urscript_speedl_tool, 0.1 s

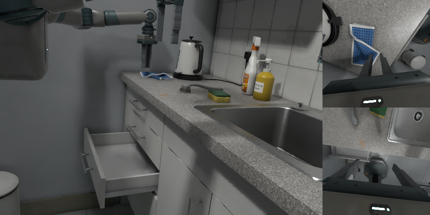R 20 26 983, 0 100 0, 37 0 -93, 128. L -69 192 1505, 0 100 0, -53 0 -85, 28. Camera 1168, 2 27 96, 100 -9 0

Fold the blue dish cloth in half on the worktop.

speedl(in_tool([0.000, 0.000, 0.000, 0.00, 0.00, 0.00]), a=5) # right
rq_move(0) # right
speedl(in_tool([-0.011, 0.024, 0.098, 0.00, 0.00, 0.00]), a=5) # left
rq_move(200) # left
